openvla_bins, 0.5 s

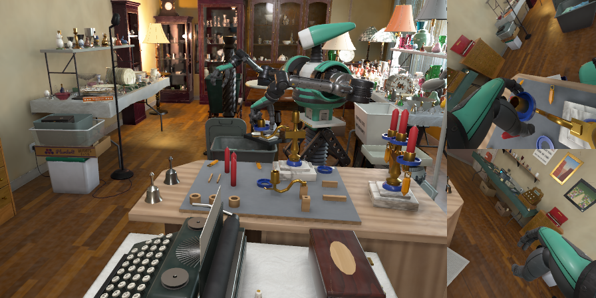R -28 -378 2024, -24 95 21, -90 -14 -40, 40, tips 15 19 124, 24 74 125, 6 74 126, -10 40 65, -21 39 60. L 167 -100 1461, 2 96 29, 67 20 -71, 76, tips 15 -1 124, 24 -92 125, 6 -93 125, -10 -40 66, -21 -39 59. Base. Camera 609, 0 -95 -32

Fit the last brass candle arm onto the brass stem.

128 128 128 128 128 128 107 128 128 128 128 128 128 128 128 128 128 128 128 128 128 128 126 102 119 128 128 128 202 128 128 128 128 128 128 128 128 128 128 128 128 128 128 128 128 128 128
